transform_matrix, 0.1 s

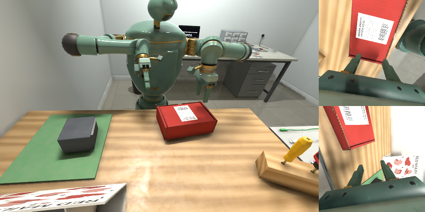R 515 -66 176, 75 12 -65, 64 10 76, 50. L 543 187 150, 8 2 -100, -99 -15 -8, 63. Base. Camera 1088 -78 498, -80 10 -59, 9 99 5
right matrix: -0.155 0.638 0.754 0.515 0.988 0.098 0.120 -0.066 0.003 0.764 -0.645 0.176; gripper: 0.050
left matrix: 0.148 -0.986 0.078 0.543 -0.989 -0.147 0.023 0.187 -0.011 -0.081 -0.997 0.150; gripper: 0.063
base: 0.000 0.000 0.000

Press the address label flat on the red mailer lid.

right matrix: -0.155 0.638 0.755 0.515 0.988 0.098 0.119 -0.066 0.002 0.764 -0.645 0.176
left matrix: 0.148 -0.984 0.103 0.531 -0.989 -0.146 0.027 0.237 -0.012 -0.106 -0.994 0.172; gripper: 0.080
